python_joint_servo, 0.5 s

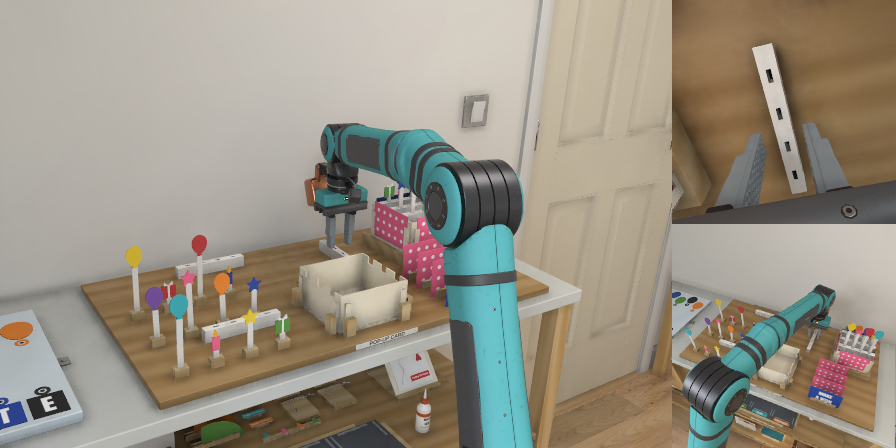R joints 37 16 83 0 80 -13, 669 -458 64, 0 0 -100, 41 91 0, 34. Base. Camera -136 785 654, 51 -78 -35, -83 -56 4
arm.servo_j([0.647, 0.284, 1.454, 0.004, 1.401, -0.223])
arm.gripper.move(0.034)
base.move(0.000, 0.000, 0.000)

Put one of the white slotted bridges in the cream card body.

arm.servo_j([0.647, 0.287, 1.491, 0.004, 1.363, -0.214])
